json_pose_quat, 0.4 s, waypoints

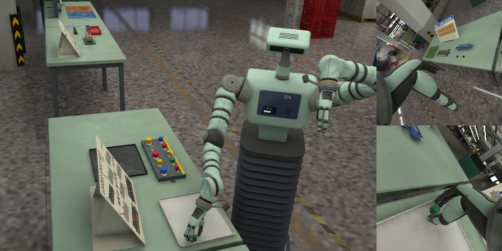R 680 -266 21, 0 0 -100, 86 -51 0, 31, tips 13 16 105, 18 60 106, 3 61 105. L 523 122 484, 0 0 -100, -100 0 0, 81, tips 13 10 103, 18 -89 104, 3 -90 105. Base. Camera 1806 -103 1056, -88 -16 -44, -20 98 4
{"right": {"position": [0.680, -0.266, 0.021], "rotation": [0.003, 0.870, 0.493, 0.000], "gripper": 0.031, "thumb": [0.013, 0.016, 0.105], "index": [0.018, 0.060, 0.106], "middle": [0.003, 0.061, 0.105]}, "left": {"position": [0.523, 0.122, 0.484], "rotation": [0.001, -0.707, 0.707, 0.001], "gripper": 0.081, "thumb": [0.013, 0.010, 0.103], "index": [0.018, -0.089, 0.104], "middle": [0.003, -0.090, 0.105]}, "base": [0.000, 0.000, 0.000]}

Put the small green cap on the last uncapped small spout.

{"right": {"position": [0.680, -0.267, 0.021], "gripper": 0.016, "thumb": [0.013, 0.025, 0.105], "index": [0.018, 0.051, 0.106], "middle": [0.003, 0.053, 0.105]}}
